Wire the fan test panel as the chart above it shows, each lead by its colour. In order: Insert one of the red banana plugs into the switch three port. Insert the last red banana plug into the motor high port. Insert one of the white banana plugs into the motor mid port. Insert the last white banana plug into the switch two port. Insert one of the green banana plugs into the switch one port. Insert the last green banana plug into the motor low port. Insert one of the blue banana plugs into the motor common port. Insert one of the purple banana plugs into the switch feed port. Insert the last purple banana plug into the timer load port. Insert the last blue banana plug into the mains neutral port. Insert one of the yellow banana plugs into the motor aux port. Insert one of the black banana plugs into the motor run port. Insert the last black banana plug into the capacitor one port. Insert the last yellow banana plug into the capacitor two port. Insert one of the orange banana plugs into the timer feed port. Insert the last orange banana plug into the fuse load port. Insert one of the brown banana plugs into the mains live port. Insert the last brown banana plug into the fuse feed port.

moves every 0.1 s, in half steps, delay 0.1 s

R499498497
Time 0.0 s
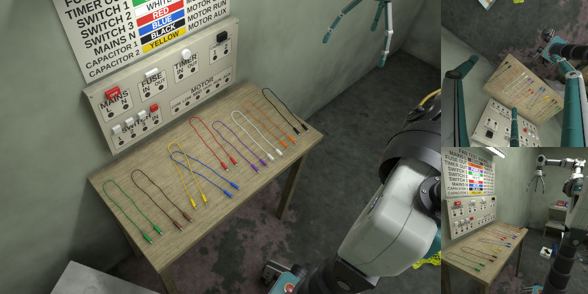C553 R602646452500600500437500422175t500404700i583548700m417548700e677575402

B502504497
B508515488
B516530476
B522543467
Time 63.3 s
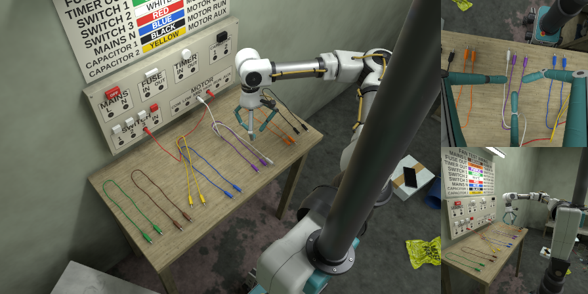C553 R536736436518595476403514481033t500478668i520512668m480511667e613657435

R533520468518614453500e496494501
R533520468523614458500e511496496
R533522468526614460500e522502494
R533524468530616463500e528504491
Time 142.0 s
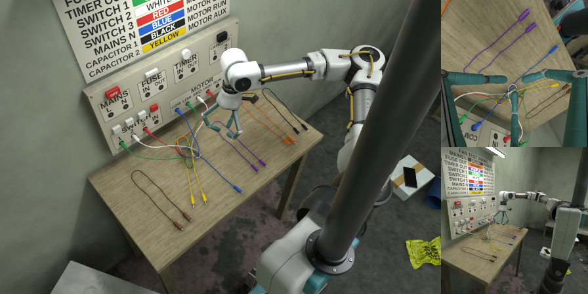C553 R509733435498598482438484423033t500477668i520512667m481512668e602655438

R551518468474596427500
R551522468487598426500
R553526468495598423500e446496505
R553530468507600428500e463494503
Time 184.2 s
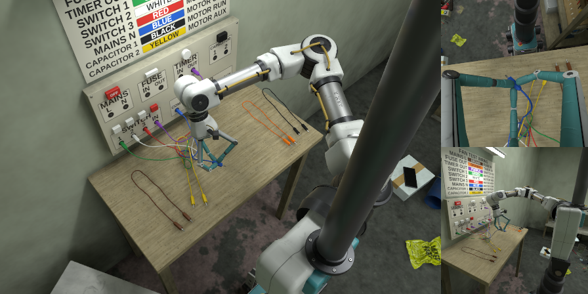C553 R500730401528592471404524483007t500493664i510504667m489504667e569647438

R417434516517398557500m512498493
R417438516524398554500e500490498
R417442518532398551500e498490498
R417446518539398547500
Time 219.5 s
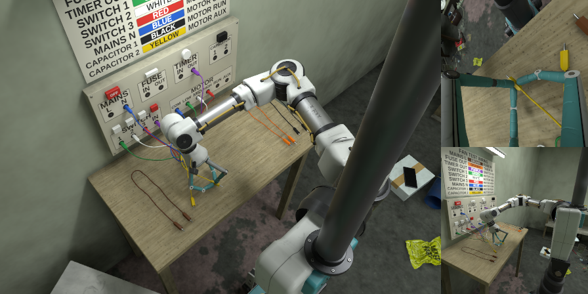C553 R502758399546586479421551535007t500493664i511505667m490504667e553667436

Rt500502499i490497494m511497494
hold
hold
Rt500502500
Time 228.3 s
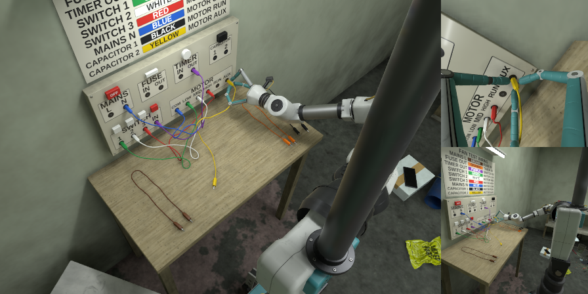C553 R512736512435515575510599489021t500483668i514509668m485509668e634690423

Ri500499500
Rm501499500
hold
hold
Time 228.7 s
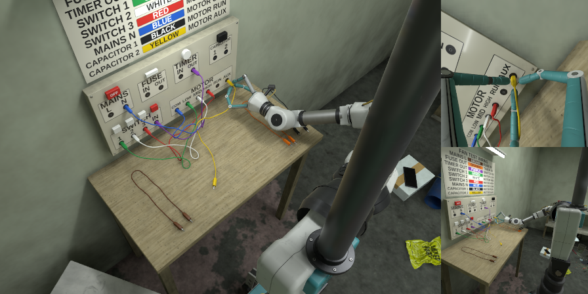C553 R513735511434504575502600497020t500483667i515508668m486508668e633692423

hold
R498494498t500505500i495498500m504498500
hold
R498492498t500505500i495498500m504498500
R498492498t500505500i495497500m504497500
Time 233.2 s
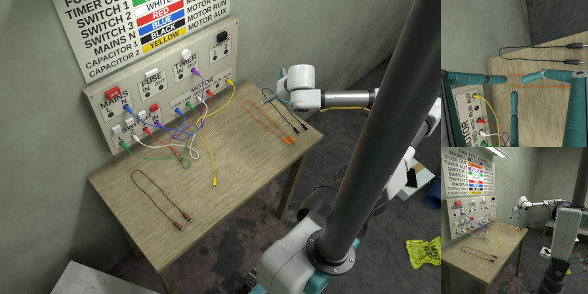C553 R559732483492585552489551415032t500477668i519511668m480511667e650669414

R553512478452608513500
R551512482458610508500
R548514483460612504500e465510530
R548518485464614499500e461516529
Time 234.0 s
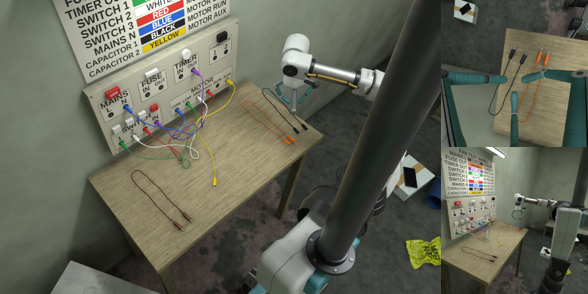C553 R578739475519598497404517478032t500477668i519511668m480511667e638675423

R541532490478612469500
R540538492481610463500
R538544493484608458500e452516527
R536552493489604455500e454514523
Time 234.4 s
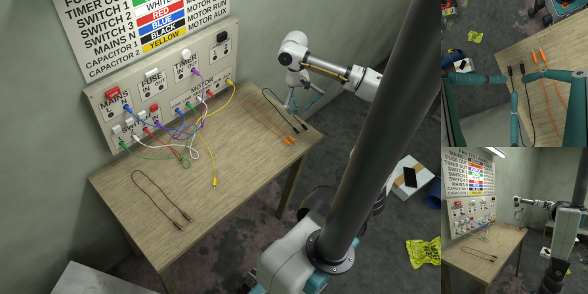C553 R584744472524593472411533532032t500477668i519511668m480511667e631678427

R531558496497598454500
R523560497504578462500
R515560497508554473500
R509544498505530485500
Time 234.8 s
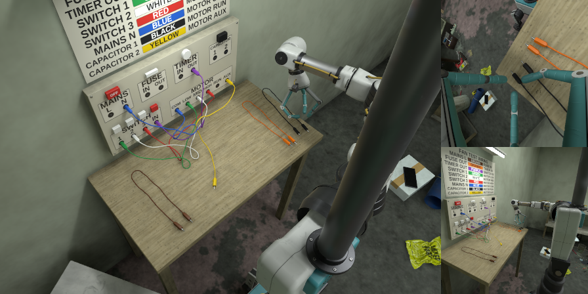C553 R589752471526586457443550565032t500477668i519511668m480511667e627680429

R502528498504516493500
R500512498503506496500
hold
hold
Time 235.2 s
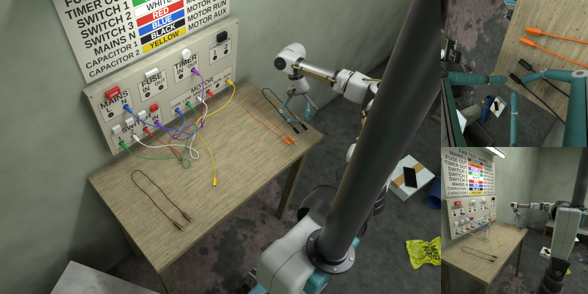C553 R590758471526585455456552573032t500477668i519511668m480511667e626682430

hold
R504508489502504500500t500503500i498499500m502499500
R510520482502508500500t500505500i496498500m504498500
R513530478502510500500t500505500i496498500m504498500
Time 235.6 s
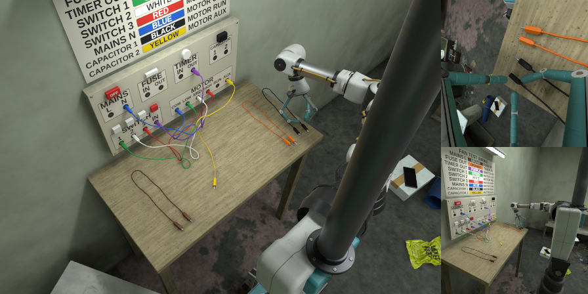C553 R590760470526586455458552574028t500480668i518510668m482510667e627682429

R510532482t500505500i496497500m504498500
R507526487t500505500i496497500m504498500
R504518493t500505500i496498500m504498500
R501510494500502500500t500505500i496498500m504498500
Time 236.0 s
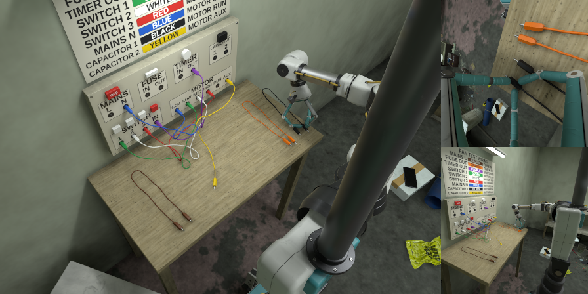C553 R591764468524586455460551576015t500487668i513507667m487507667e629682428

R501506496t500505500i496498500m504498500
Rt500501500i496498500m499500500
Rt500502499i498500499m501499499
R500506498500500500500t500505497i495498497m505497497
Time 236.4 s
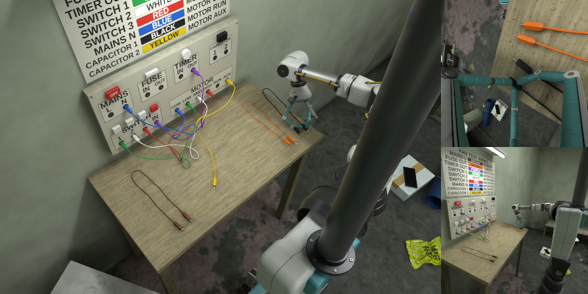C553 R591765468524586455460551576012t500488668i511505668m488506667e629682428

hold
hold
Ri494498497m506497498
R501498496t500504499i493498497m506497497
R501490496t500504499i492498496m507497496
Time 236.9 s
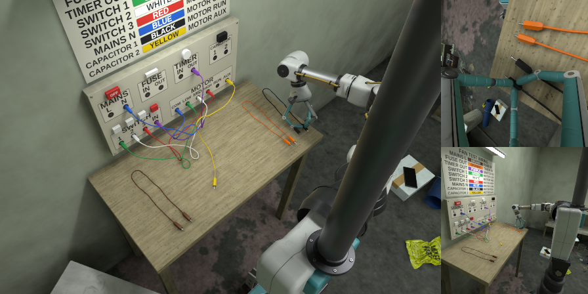C553 R591765468523586455460551576009t500491665i511504667m489505667e629682428

R501480496
R501470496t500504498i491497495m509496495
R501460496t500504499i490496495m510496495
R499456496t500504498i489496494m511495494
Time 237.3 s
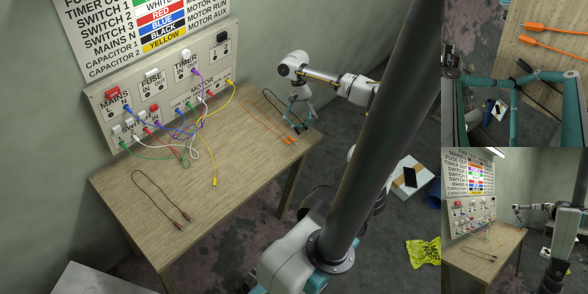C553 R592762468524586455460551576007t500494664i511504667m489505667e630681428

R498464498t500503499
hold
hold
hold
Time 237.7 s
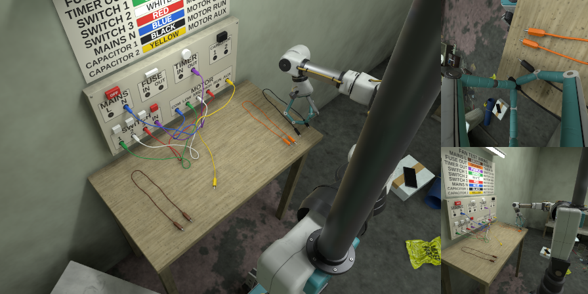C553 R592758468524586455460551576005t500496663i511504668m489504667e630680428

Rm511496494
hold
R499492496500498500500
R495472497499492504500
R486448497500482508500
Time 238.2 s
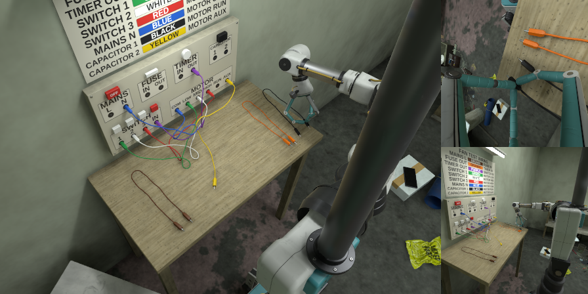C553 R591757468524586455459551576005t500496663i511504668m489504667e630680428

R470428496509456518500
R456420493519430526500
R444426493526408532500
R436434493530396531500
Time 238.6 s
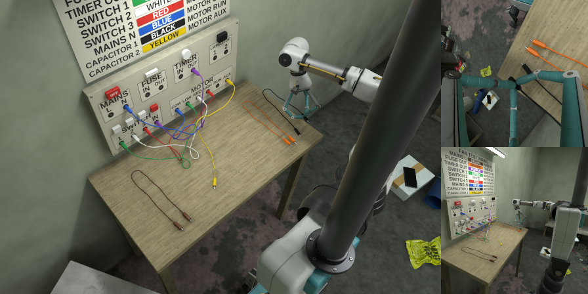C553 R587748469525590465438543566005t500496663i511504668m489504667e632678427

R432444494529388526500
R429452496531384521500
R427460497530384514500
R427466499531382508500e517486489
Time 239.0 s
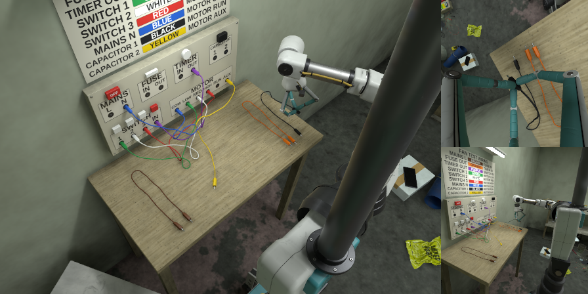C553 R575739471523597500404523516005t500496663i511504668m489504667e638674423

R424470501530382502500
R424472503529382498500
R422476504530382494500
R421480506531382490500
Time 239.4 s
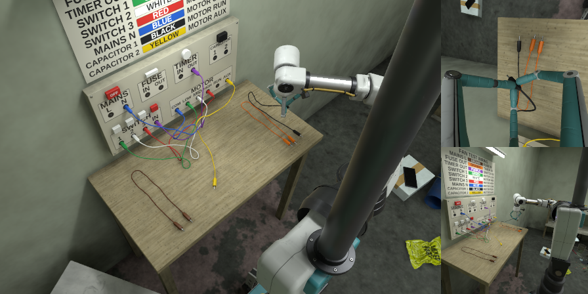C553 R563735473514595527412524460005t500496663i511504668m489504667e639673423

R418484510531382486500
R416486513534384482500
R413488517537384481500
R411492519539386479500
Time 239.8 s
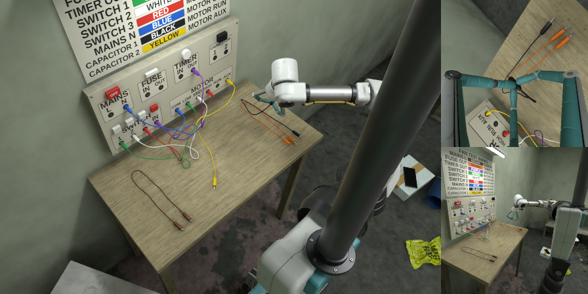C553 R549733477498588547453541422005t500496663i511504668m489504667e640674422

R407494524543386478500t500501500m512497493
R402498529545388479500
R392504539551390480500
R382510549552394484500
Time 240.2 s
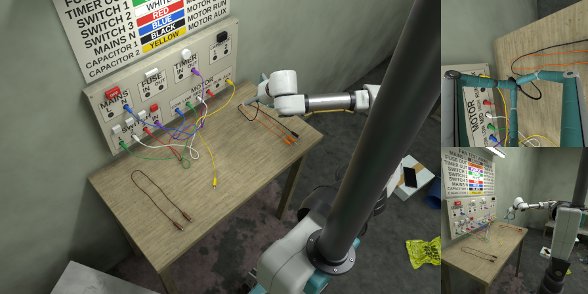C553 R533732483475577558508562422005t500496663i511504668m489504667e640676422

R375520562547410489500e470526518
R375526573538432495500t500501501e451534529
R394530570525458499500i488496493e442534533
R418526561
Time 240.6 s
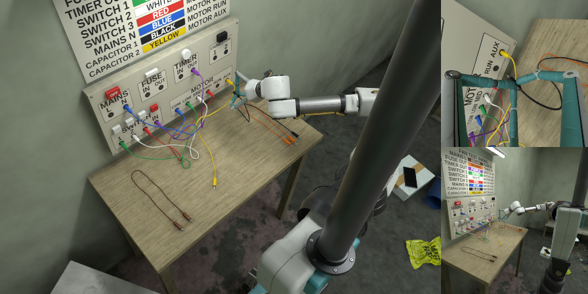C553 R512735493454566559540575447006t500496663i511504668m489505667e633681426

R449518539
R471508523504498503500
Rt500502499
Rt500504499m512495494
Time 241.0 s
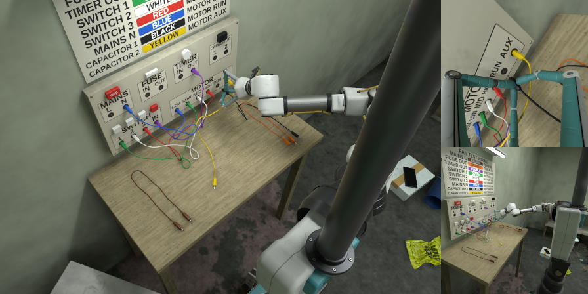C553 R506738499451564559541576450006t500496664i511504668m489505667e628684428

hold
Rt500503499
hold
hold
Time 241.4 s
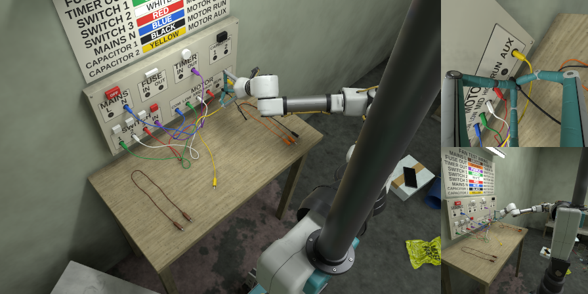C553 R506738499451564559541577451005t500497663i511504668m489505668e628684428

hold
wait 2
R493496507500496500500
R485496515500492500500
R480498516
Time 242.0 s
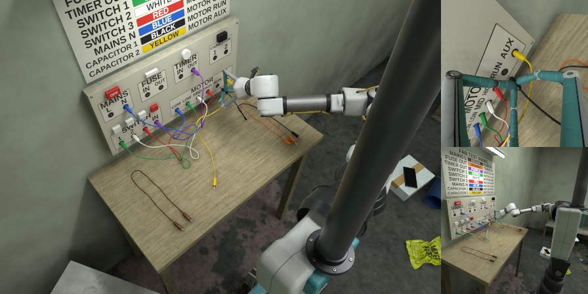C553 R505738500450564558542577451005t500497663i511504668m489504668e627684429

R483500513
R490500508
hold
R498498502
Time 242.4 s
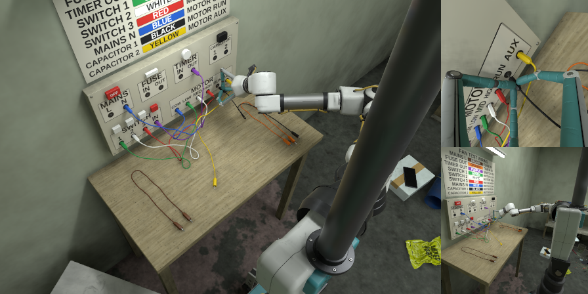C553 R503738502449564557542577452005t500497663i511505668m489504668e625685429

R496496499502500500500
R496496499504500503500
R498496500509500506500
R500498502518500514500
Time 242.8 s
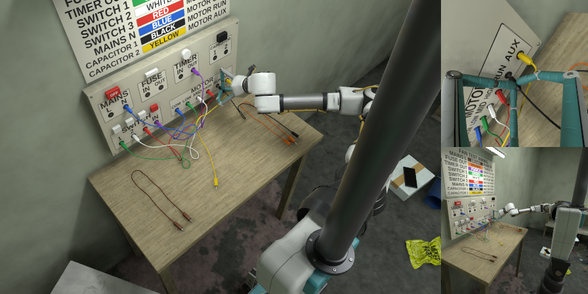C553 R502738502449563558541578453005t500497663i511505668m489504668e625685429

R500498502526500524500
R500498500533500529500t500503499i488494493
R500498498533498529500
R499498494524498521500
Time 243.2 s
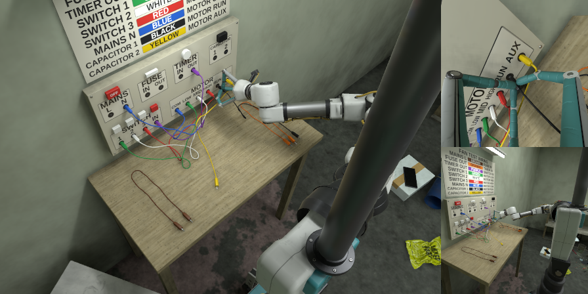C553 R502737503442547567530588465005t500497663i511505668m489504668e629690426

hold
R497496495507498506500m513495493
R496496497504498503500
hold
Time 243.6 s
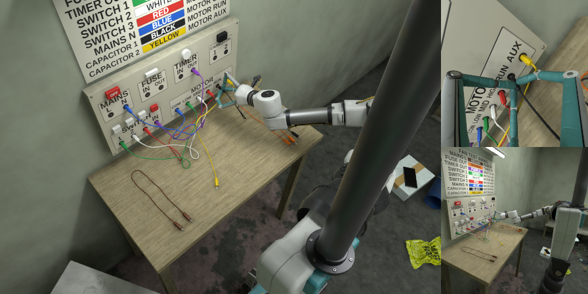C553 R502737503439539569526592470005t500497663i511504668m489504668e630692425

hold
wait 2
R498494502
R495494505t500505497i484493491m515493490
R492492509m516493490
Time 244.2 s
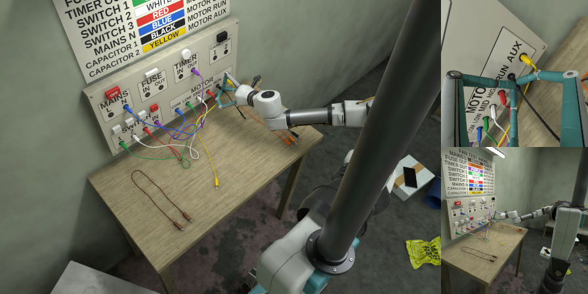C553 R502737503439539569526592471005t500497663i511504668m489504668e630692425

R490494510t500506497
R489494512
R489492512t500505498
R487492512
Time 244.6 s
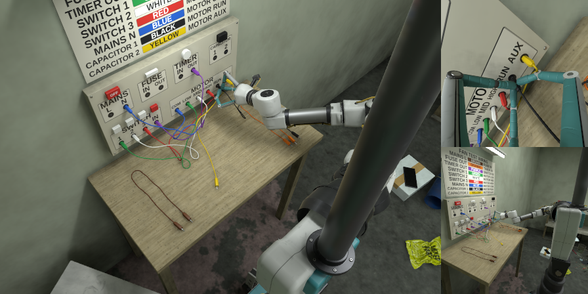C553 R501736504439539569526592471004t500499662i511506668m488504668e629693426

R488494510
R488496510
R490498510
R490498510
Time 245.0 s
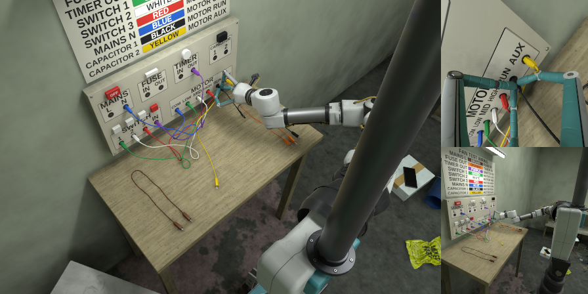C553 R500736505439539569526592470004t500499661i510506668m488505668e628693426

R492496511
hold
hold
hold
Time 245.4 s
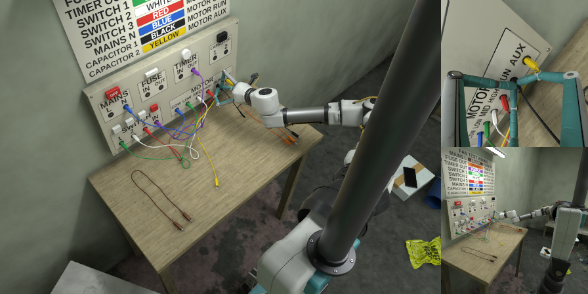C553 R500736506439539569526592470004t500499661i510506668m488505668e628693426

R498498502t500502500i486492492m515493491
R501496496502500502500t500495502i493496495m508497494
R506496491511500508500t500488505i501500499m501502498
R511496486521500519500t500486506i504503500m498504499
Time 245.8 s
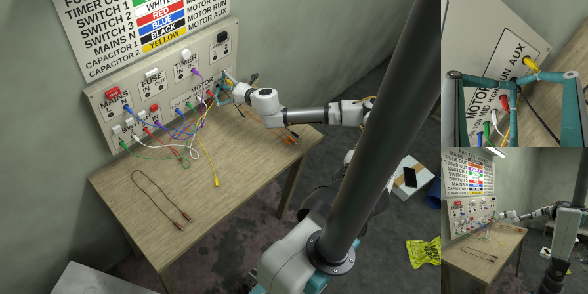C553 R500736506439539569525592471006t500496663i510505667m488504668e628693426

R517500479530500524500t500490504m497505500
R519504475533500529500i504502500
R515508477535498530500t500499500
R510508480533498527500i502500500m500500499
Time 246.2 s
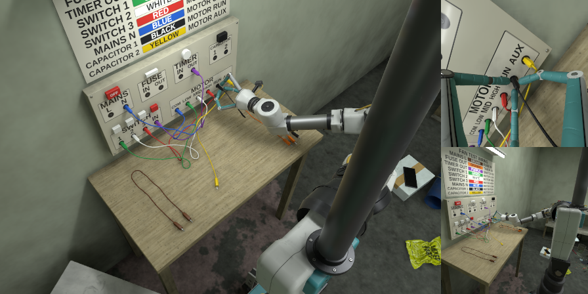C553 R502735504436518575511598486021t500484668i515509667m485509668e631701421

R505506485526498522500i500499500m501499500
Ri499499500
hold
hold
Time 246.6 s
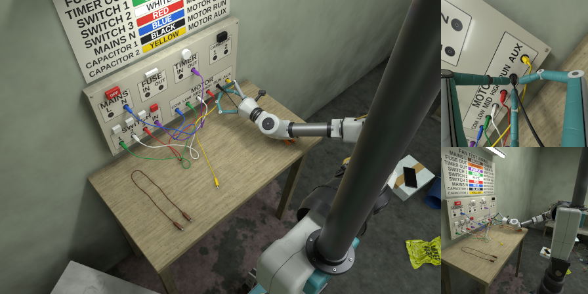C553 R503735502434503575502600497020t500484668i515508667m486508668e631707419

hold
hold
R498494498t500503500i498499500m503498500
Rt500505500i496498500m504497500
R496494497t500505500i496498500m505497500
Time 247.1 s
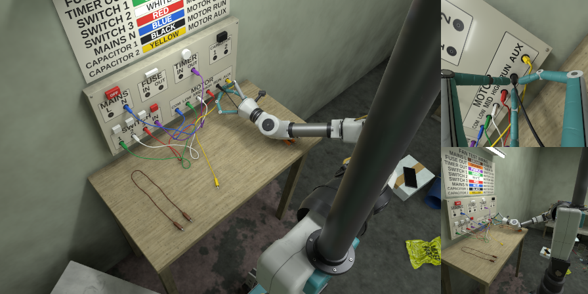C553 R503735502434503575502600498014t500487668i513507667m489506668e631707419

Rt500505500i496498500m505497500
R498494498t500505500i496498500m505498500
R498494500t500505500i496498500m505497500
R498494502t500505500i496498500m501500500
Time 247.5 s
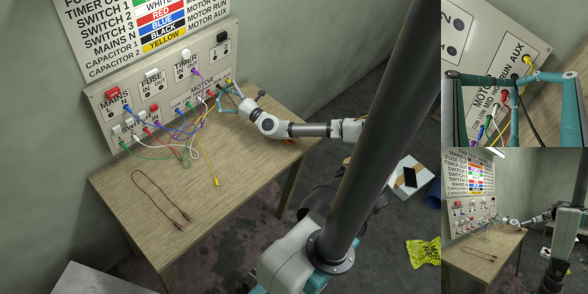C553 R502735502434503575502600498003t500493667i508505667m493504668e631707419

R495494505t500505500i500501500
R492496511t500504497i494497497m506496496
R489496516t500504497m507495496
R487494516
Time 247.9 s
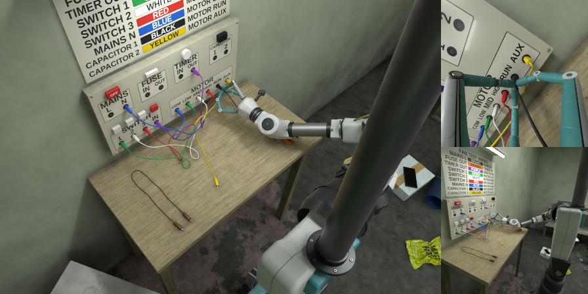C553 R502735503434503575502600498002t500495667i508505667m493504667e631707419

R485492515
R485492513
R485496511
R487498514500500500500
hold
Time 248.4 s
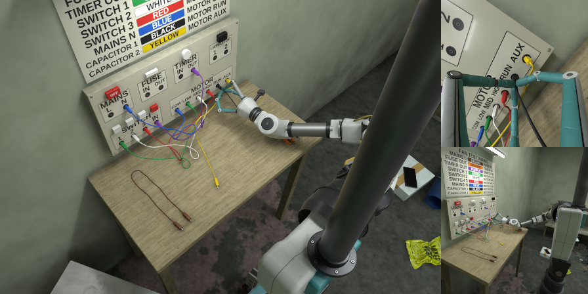C553 R502735503434503575502600498003t500495666i509505666m493504666e630708419

R489498514
hold
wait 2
R492498509t500502500i495497500m505497499
R495498505t500494501i502501501m498501500
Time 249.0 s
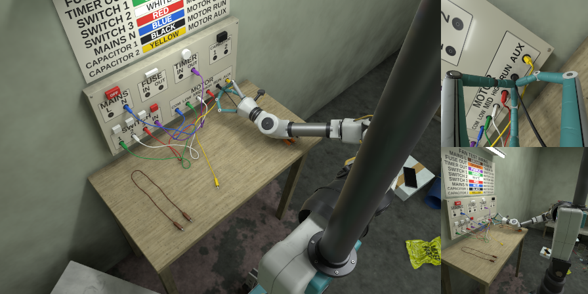C553 R502735503434504575502600497003t500495666i509505666m493504666e630708419

R498498502t500486502i508505502m490506501
R500496498t500484502i511507501m488508501
Rt500488501m490506501
R509492487t500496500i506503500
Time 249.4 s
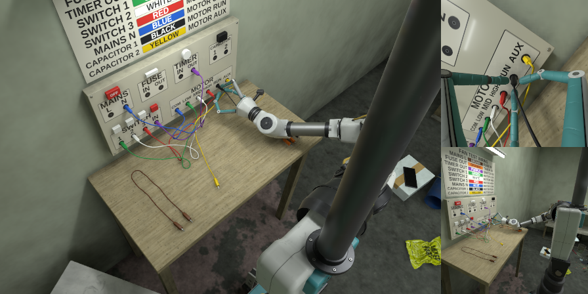C553 R502735503434503575502600497030t500478668i518511667m482511667e630708419

R521486476499502496500i502501500
R539474459496506489500e544446497
R568460438487512473500
R589454422478518457500i499500500
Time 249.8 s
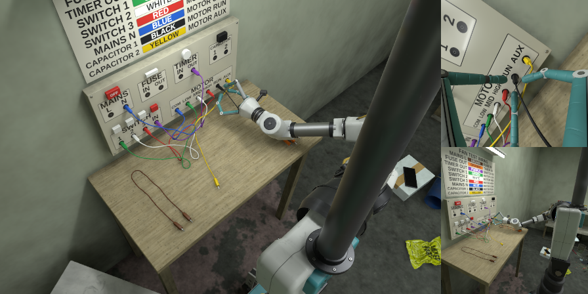C553 R507733499436508577507600495033t500477668i520512667m480511667e635701418

R606458420466524444500
R614468421456526436500
R615480426443530441500
R612490431428542463500
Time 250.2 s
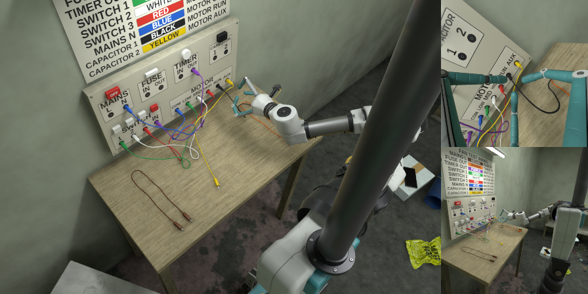C553 R525728488454540579532591473032t500477668i519512667m480511667e645681417

R605496438417556485500
R593500445415572505500
R583500456419584516500
R573502464426592524500
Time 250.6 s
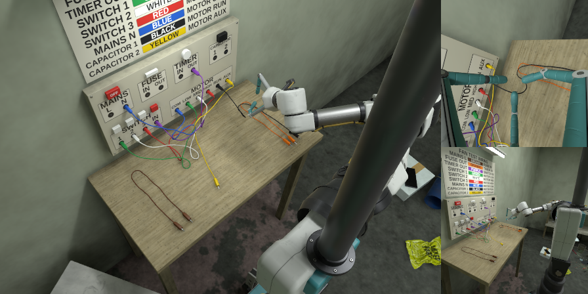C553 R540730480476570568523572434032t500477668i519512667m480511667e647675416

R567504471432598525500
R562506476438602522500
R559508479443604519500
R555510483448608516500
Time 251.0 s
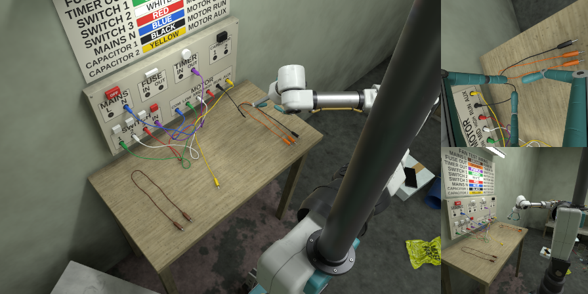C553 R554733474497590543468540414032t500477668i519512667m480511667e643676419

R552512484453610511500
R550514486456612505500
R548514487461612500500
R547518489464614497500e467518520
